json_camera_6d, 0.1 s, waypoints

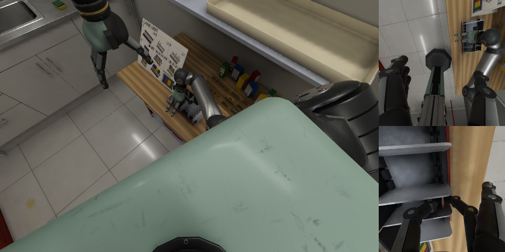R -60 -131 897, -9 48 87, -70 59 -40, 2, tips 0 -10 145, 23 84 143, 0 10 147, -23 87 141. L -189 -171 422, 0 41 91, 86 -47 21, 126, tips 0 76 145, 23 -74 147, 0 -74 147, -23 -74 147. Base. Head -31 66. Camera 820, 0 -40 -91
{"right": {"position": [-0.060, -0.131, 0.897], "rotation": [0.708, 0.648, -0.281, -0.700, 0.591, -0.402], "gripper": 0.002, "thumb": [0.000, -0.010, 0.145], "index": [0.023, 0.084, 0.143], "middle": [0.000, 0.010, 0.147], "ring": [-0.023, 0.087, 0.141]}, "left": {"position": [-0.189, -0.171, 0.422], "rotation": [-0.517, -0.782, 0.348, 0.856, -0.472, 0.211], "gripper": 0.126, "thumb": [0.000, 0.076, 0.145], "index": [0.023, -0.074, 0.147], "middle": [0.000, -0.074, 0.147], "ring": [-0.023, -0.074, 0.147]}, "base": [0.000, 0.000, 0.000], "head": [-0.543, 1.151]}

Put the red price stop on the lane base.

{"right": {"position": [-0.060, -0.132, 0.896], "rotation": [0.706, 0.651, -0.279, -0.702, 0.589, -0.400], "gripper": 0.008, "thumb": [0.000, -0.015, 0.145], "index": [0.023, 0.089, 0.140], "middle": [0.000, 0.013, 0.146], "ring": [-0.023, 0.091, 0.138]}, "left": {"position": [-0.190, -0.171, 0.422], "rotation": [-0.517, -0.783, 0.347, 0.856, -0.472, 0.210], "gripper": 0.126, "thumb": [0.000, 0.076, 0.145], "index": [0.023, -0.074, 0.147], "middle": [0.000, -0.074, 0.147], "ring": [-0.023, -0.074, 0.147]}, "base": [0.000, 0.000, 0.000], "head": [-0.540, 1.141]}
